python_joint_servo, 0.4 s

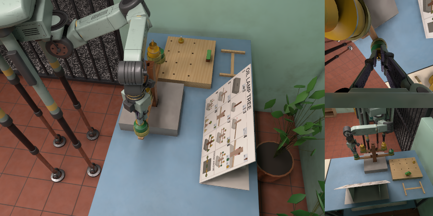R joints 5 112 83 96 67 96 -143, 506 -411 229, 0 4 -100, 65 -76 -2, 9. Torso joints 618. Base. Camera 518 -952 1033, 8 57 -82, 98 -18 -4
arm.servo_j([0.084, 1.960, 1.454, 1.676, 1.167, 1.674, -2.499])
arm.gripper.move(0.009)
torso.move(0.618)
base.move(0.000, 0.000, 0.000)

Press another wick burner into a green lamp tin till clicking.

arm.servo_j([0.043, 1.961, 1.421, 1.697, 1.157, 1.660, -2.490])
arm.gripper.move(0.000)
